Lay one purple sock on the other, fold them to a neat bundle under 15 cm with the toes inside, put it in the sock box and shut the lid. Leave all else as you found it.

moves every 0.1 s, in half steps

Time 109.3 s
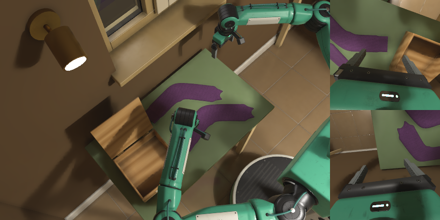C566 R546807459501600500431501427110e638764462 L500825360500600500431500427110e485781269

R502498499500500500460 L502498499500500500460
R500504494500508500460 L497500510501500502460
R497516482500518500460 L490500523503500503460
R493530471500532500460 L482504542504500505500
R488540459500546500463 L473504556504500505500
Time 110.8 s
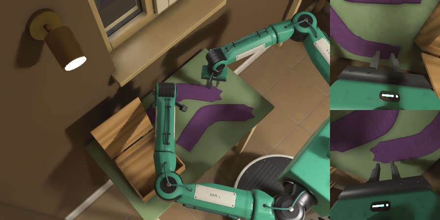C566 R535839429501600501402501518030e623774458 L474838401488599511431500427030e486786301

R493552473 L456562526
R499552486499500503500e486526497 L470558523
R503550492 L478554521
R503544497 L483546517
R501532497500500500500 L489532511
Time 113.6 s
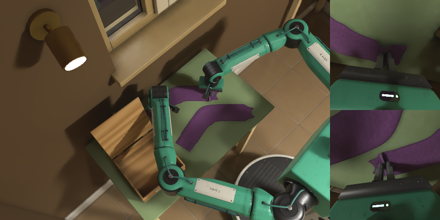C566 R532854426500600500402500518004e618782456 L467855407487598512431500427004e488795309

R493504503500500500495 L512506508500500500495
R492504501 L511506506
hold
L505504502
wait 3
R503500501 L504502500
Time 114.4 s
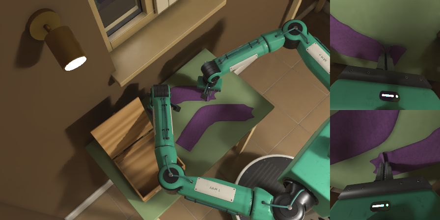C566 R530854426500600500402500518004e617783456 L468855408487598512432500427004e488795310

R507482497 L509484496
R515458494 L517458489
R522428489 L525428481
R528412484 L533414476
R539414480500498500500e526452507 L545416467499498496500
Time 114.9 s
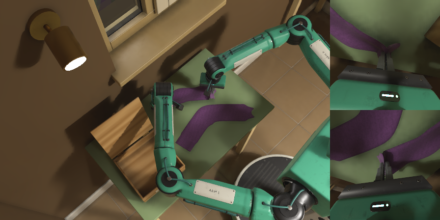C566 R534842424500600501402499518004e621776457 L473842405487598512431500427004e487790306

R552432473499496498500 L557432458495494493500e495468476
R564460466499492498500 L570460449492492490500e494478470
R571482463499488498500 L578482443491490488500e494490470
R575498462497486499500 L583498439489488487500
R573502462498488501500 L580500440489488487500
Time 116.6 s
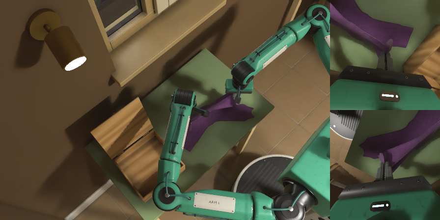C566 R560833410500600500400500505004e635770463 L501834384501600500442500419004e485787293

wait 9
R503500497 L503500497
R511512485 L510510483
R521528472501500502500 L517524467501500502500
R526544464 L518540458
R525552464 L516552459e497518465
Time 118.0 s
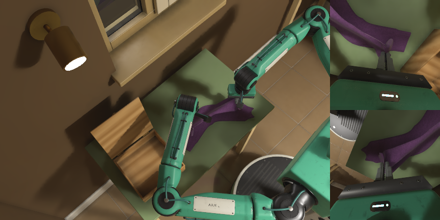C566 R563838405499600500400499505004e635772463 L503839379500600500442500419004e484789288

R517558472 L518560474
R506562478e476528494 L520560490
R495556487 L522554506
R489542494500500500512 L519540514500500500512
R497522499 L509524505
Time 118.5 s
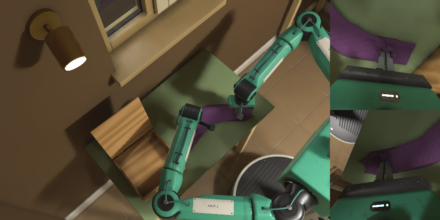C566 R563853401500600500400500505007e630779462 L507853377500600500442500419009e484795287

R510506498500500500521 L499508492500500500519
R519500499 L491502482
R521500498500500500512 L489502483500500500512
R521500498 L489502483
R519500499 L491502482
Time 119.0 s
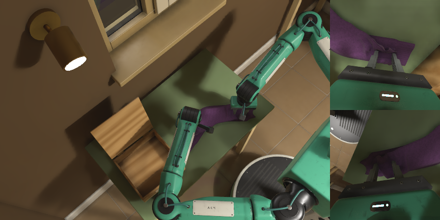C566 R567854400500600500400500505040e632779463 L505854374500600501442501419040e484795283

hold
R506496500 L497498493
R502486499 L499488496
R502478499 L499480498
R502482499 L502482499
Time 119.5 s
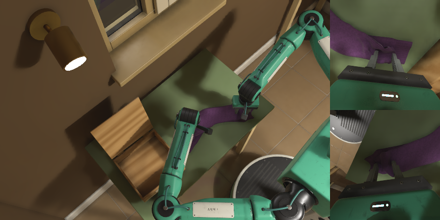C566 R568852400500600500400500505040e633778463 L504853372500600500442500419040e484794282

L504490499
hold
R500498500
hold
R501500497
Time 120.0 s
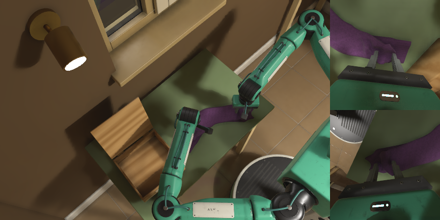C566 R568851400500600500400500505040e633778463 L504851372500600500442500419040e484794282

R495506487
R489510478
R491512482
R497512493
R502510499
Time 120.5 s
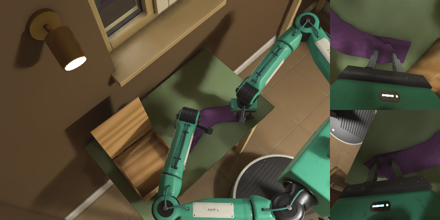C566 R566854397500600500400500505040e629780462 L504852372500600500442500419040e484794282

R502506499
R502506499
R502506499500500500490
R496504500500500500490
R491504499500500500490
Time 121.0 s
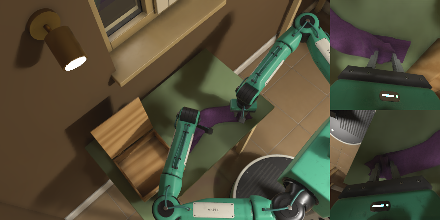C566 R565854397500600500400500505022e629780462 L504851372500600500442500419040e484794282

R487504501500500500490
R487504501500500500490
R487504499500500500490
R489504500500500500494
R492504501500500500495
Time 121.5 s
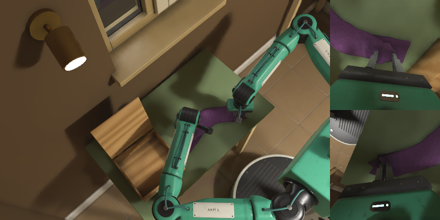C566 R562854397500600500400500505006e627781461 L504851372500600500442500419040e484794282

hold
hold
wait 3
R497484497500494500500 L499476496
R490464496500486500500 L496452491500502500500
R476448493501480502500 L493424483500504500500
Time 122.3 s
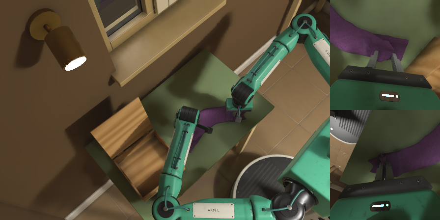C566 R560851397500600500400500501006e626779460 L504847372500600500441500419040e484792281

R463442489501478502500 L488412475
R451448485500480500500 L475424454498502501500
R444456484500480500500 L464450430e506476433
R438470479500480500500e453490469 L456474416500502500500
R434478479500480500500e449490464 L456488416
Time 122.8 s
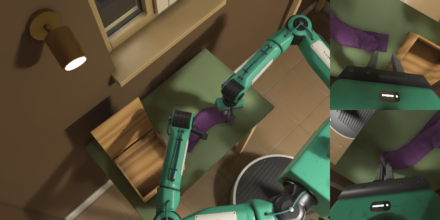C566 R547839394500600500402500482006e616774454 L496831358500600500440500420040e485786266

R430488481501480502500 L465496432
R432500482501480502500 L477498453
R435514483501480502500 L489498477
R437524482501480502500
R446538483499478503500 L502498499
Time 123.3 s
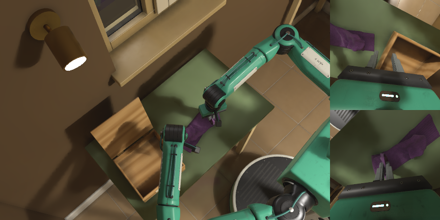C566 R529841389500600500406500465006e603777444 L490831347500600500439500421040e487786255

R455548485499478503500
R473548491500480500500
R485540495501484502514
R492522497501490502500
R494502496
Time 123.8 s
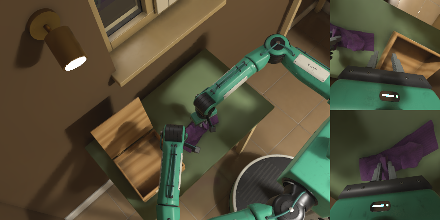C566 R521851386500600500413500451020e597784439 L490831347500600500439500421040e487786255

R494490496
R496484495e495490493
R499466498e495480493
R506446504500500500540e505474502
R523432519500502500540e523468519
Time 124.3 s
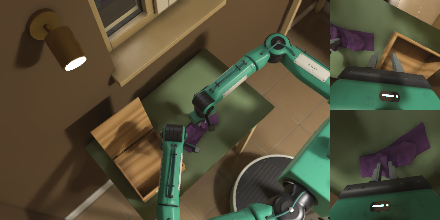C566 R520844386500600500413500450026e596780438 L490831347500600500439500421040e487786255

R541430538500502500540e539462534
R559442561500504500522e562468553
R571462575500504500500e574480561
R579474580499504498500e583490564
R579476580499504498500e586492558
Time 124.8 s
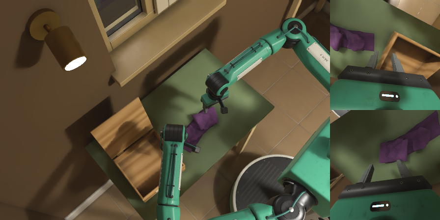C566 R535832401499600500412500453070e613773452 L490831347500600500439500421040e487786255

R577476581500504500500e591494554
R580478582500504500500e593494549
R580482582
R581484584
R578488583
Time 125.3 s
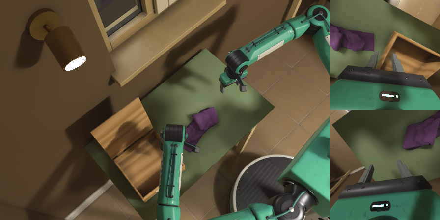C566 R555827422499600500411499455070e639772464 L490831347500600500439500421040e487786255

R578490583
R577490579e594502521
R573490574
R559490561
R541494544
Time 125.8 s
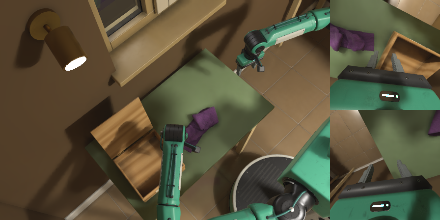C566 R574825442499600500411499455070e663773469 L490831347500600500439500421040e487786255

R521496522
R509498507
hold
hold
L514500518501496497506
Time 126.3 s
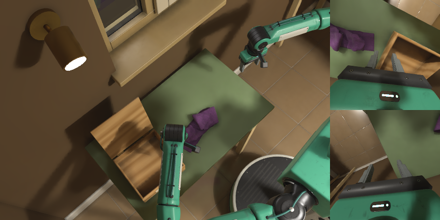C566 R577824445500600500411500455070e666774470 L490831347500600500439500421040e487786255

L526504539503494497500
L539516560503494497500
L544530568506492498500
L541552561506494498500
L531566546505498496500
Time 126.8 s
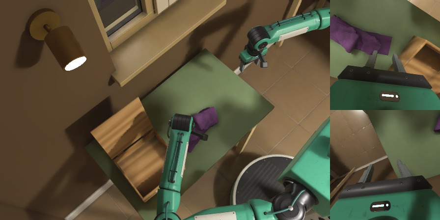C566 R577824445500600500411500455070e666774470 L500840363503600503444504417046e484789268

L523562530505500496500
L514544520e498514516
L508524510
hold
hold
hold
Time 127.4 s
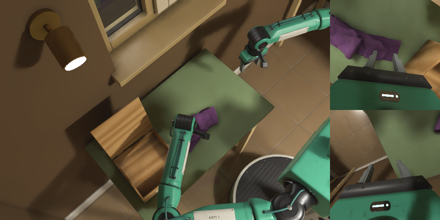C566 R577824445500600500411500455070e666774470 L502848366504600505444507417046e484793272

L501500497
L501514497
L501528497
L500530500
L500524500
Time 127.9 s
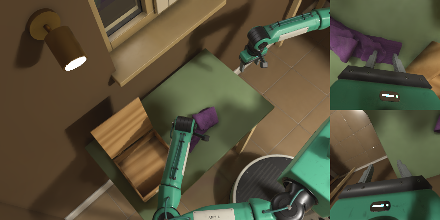C566 R577824445500600500411500455070e666774470 L502853366504600505444507417046e484795272

L502514499
L504510499
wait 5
L502504499
hold
L504504500502500499489
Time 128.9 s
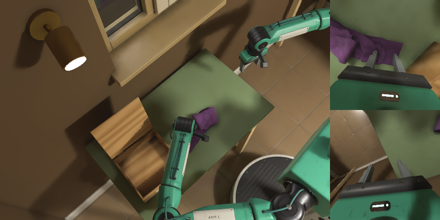C566 R577824445500600500411500455070e666774470 L502854366504600505444507417046e484796272

L507504506504500499500
L510504509505500496480
L510504509505500496500
L508504510505500496489
L511502511
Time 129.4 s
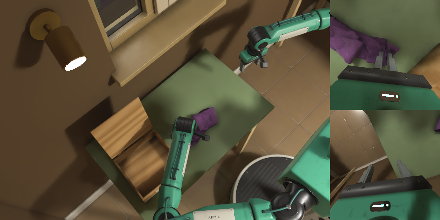C566 R577824445500600500411500455070e666774470 L503854368506599509444511418014e484797272

L508502510504500499488
L507502508502500499500
L506502504
hold
hold
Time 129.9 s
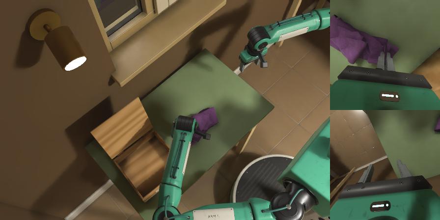C566 R577824445500600500411500455070e666774470 L505854370507599510445513418005e484797273

hold
L505478502498506501500
L512458508497510503500
L521442522497514503500
L532440531495516504500
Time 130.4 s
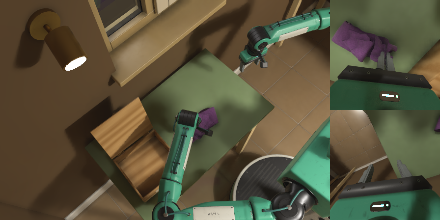C566 R577824445500600500411500455070e666774470 L507848373506599509440511421005e484795277

L540444540495518504500
L546458546495518504500
L550474551495518504500e507482581
L552490555496518506500e510486584
L550514551496518506500e512500579
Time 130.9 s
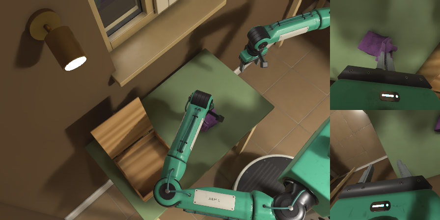C566 R577824445500600500411500455070e666773470 L518838385503600503427505431005e485789296

L546534544495520504500e514512572
L532544531497518503500
L517540515499514503500
L506526504499508503500
hold
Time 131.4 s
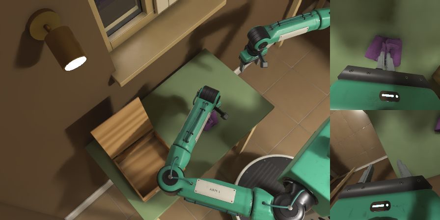C566 R577824445500600500411500455070e666774470 L525848392500600500419500442005e488792308

hold
hold
hold
hold
L500500496
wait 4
L504496500500500500515
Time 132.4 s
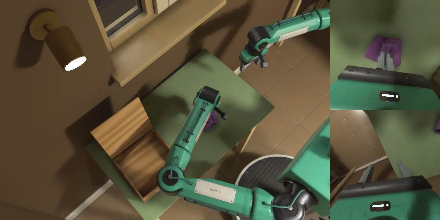C566 R577824445500600500411500455070e666774470 L525848392500600500419500441005e487792308

L508492503
L509486505
L506478504
L504464500
L502456499500498500520
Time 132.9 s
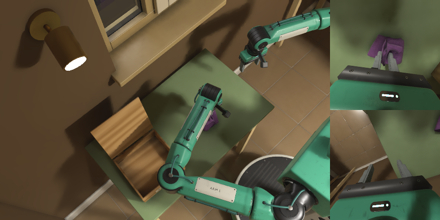C566 R577824445500600500411500455070e666774470 L527843393500600499419500441020e488790309

L499466496500484500500
L496484495500466500500
L493494492500444500500e497494493
Re496502500 L490494491501430502500e496492491
L489494489501420502500e498490490
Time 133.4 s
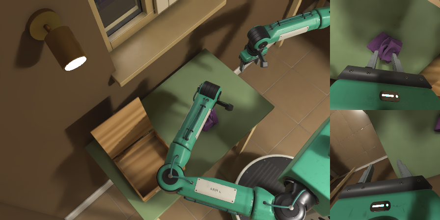C566 R577824445500600500411500455070e666773470 L526839393500600500440500420040e488787308

L489494489500418500500
L488488492500418500500
L489492489500418500500
L489494489500420500500
L487494490501418502500
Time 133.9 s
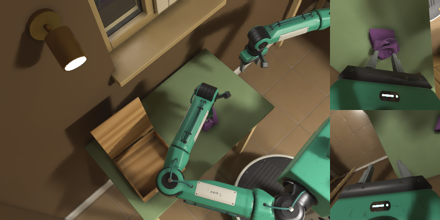C566 R577824445500600500411500455070e666775470 L522837390500600500516500401040e487787304

L481498484499424503500
L471506477500436500500e494502474
L466524473500460500500e492506464
L469538476
L499542496
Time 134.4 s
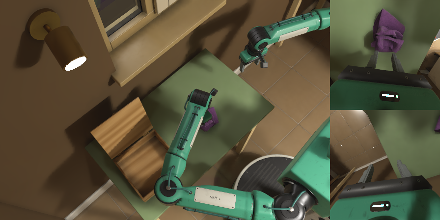C566 R577825444500600500411500455070e666775470 L516841386500600500558500419040e485788297

L527530519
L547520533
L551508536
L553504535
L550504534
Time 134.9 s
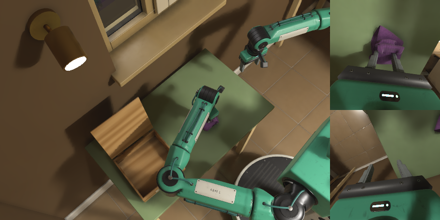C566 R577824445500600500411500455070e666774470 L525847393499600499558500419040e488791308

L550504534
L550500534
L538480526e514490540
L520458512502500499540e507476519
L481456484502500499540
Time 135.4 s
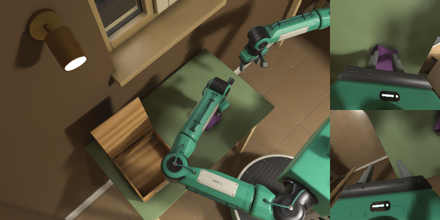C566 R577824445500600500411500455070e666773470 L535843400500600500558500419043e491789318

L449472458500500500540
L441484455500500500540
L454492465500500500528
L477496481
L493498492
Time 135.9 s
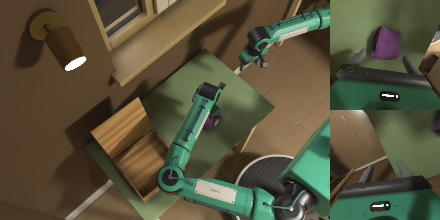C566 R577824445500600500411500455070e666773470 L524840392500600500558500419110e487788307

hold
hold
hold
hold
L508516499
L512536497
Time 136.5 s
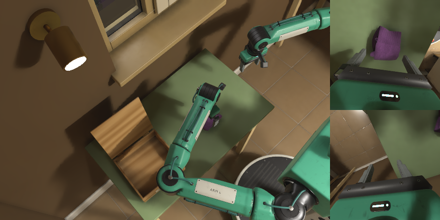C566 R577824445500600500411500455070e666773470 L525842392500600500558500419110e487788307

L510550498
L506552498e501526504
L502548499e501522502
L501540497e499518498
L501522497
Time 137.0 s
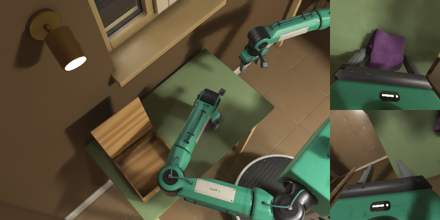C566 R577825445500600500411500455070e666774470 L526854392500600500558500419110e488794308

L501506497
hold
L499500498502500499472
L499498498
hold
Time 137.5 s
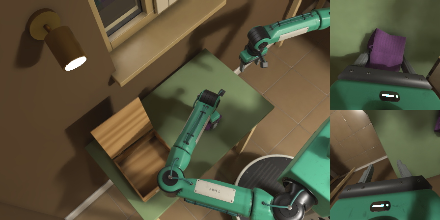C566 R577824445500600500411500455070e666774470 L526855392500600500558500419082e487795307

hold
hold
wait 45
L502498499500500500490
L502498499500500500490
L501498497500500500490
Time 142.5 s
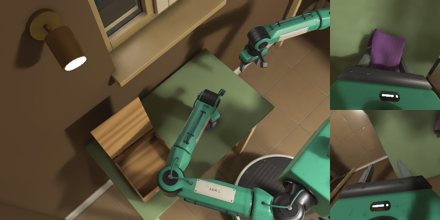C566 R577824445500600500411500455070e666774470 L526854392500600500558500419072e487795307

L499498498500500500490
L499498498500500500490
L502498499500500500490
hold
hold
